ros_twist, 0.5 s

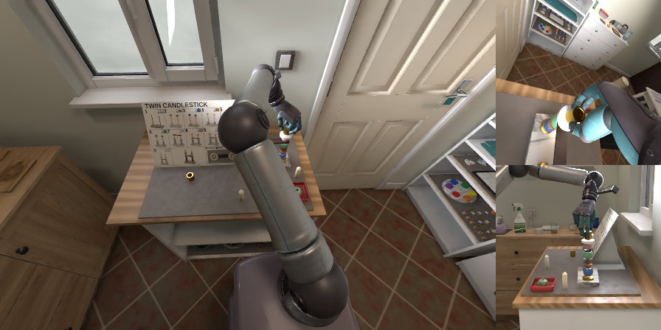R 607 -55 227, 1 0 -100, -41 -91 0, 22, tips 14 27 124, 25 65 125, 6 64 124, -10 42 56, -22 42 51. Base. Head -4 52. Camera 18 150 752, 62 -5 -78, -7 -100 0

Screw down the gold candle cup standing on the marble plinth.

twist: {linear: {x: -0.001, y: 0.002, z: 0.000}, angular: {x: 0.00, y: 0.01, z: -0.35}}
gripper: {position: 0.007}
thumb: {thumb_x: 0.003, thumb_y: 0.000, thumb_z: 0.000}
index: {index_x: -0.001, index_y: -0.002, index_z: -0.001}
middle: {middle_x: 0.000, middle_y: 0.000, middle_z: 0.000}
ring: {ring_x: 0.000, ring_y: 0.000, ring_z: 0.000}
little: {little_x: 0.000, little_y: 0.000, little_z: 0.000}
cmd_vel: {linear: {x: 0.000, y: 0.000}, angular: {z: 0.000}}
head: {pan: 0.00, tilt: 0.00}
